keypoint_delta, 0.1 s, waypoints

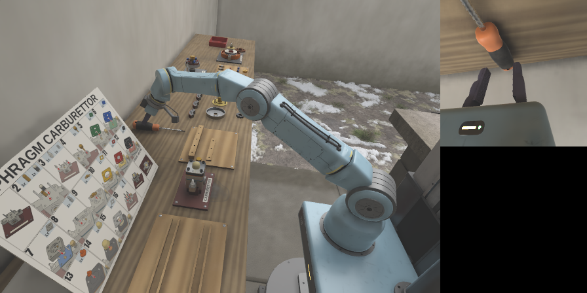R -240 529 827, -49 87 1, -2 0 -100, 42. Camera 579, 5 60 80, 100 -8 0

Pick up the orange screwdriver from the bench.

R498504500499500496499500505
